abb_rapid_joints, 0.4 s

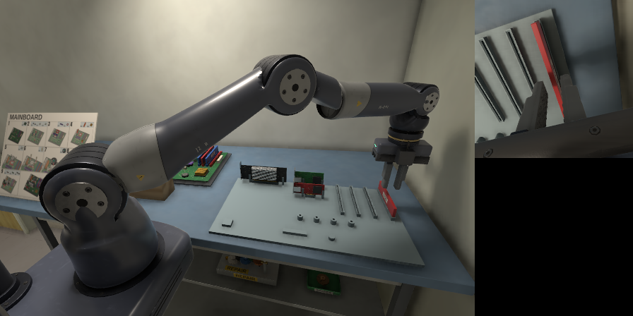R joints 57 75 21 0 85 -57, 424 -566 77, 0 2 -100, -1 -100 -2, 18. Torso joints 539. Base. Camera -183 -334 424, 86 28 -42, 27 -96 -7
MoveAbsJ [57.4,75.1,21.1,0.4,84.7,-57.0], vmax, fine, tool0;
g_MoveTo 18.4;
Set_torso [539.3];
Set_base [0.0,0.0,0.0];

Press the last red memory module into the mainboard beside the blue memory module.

MoveAbsJ [57.3,75.0,21.7,0.3,84.0,-56.9], vmax, fine, tool0;
Set_base [0.0,0.1,0.0];
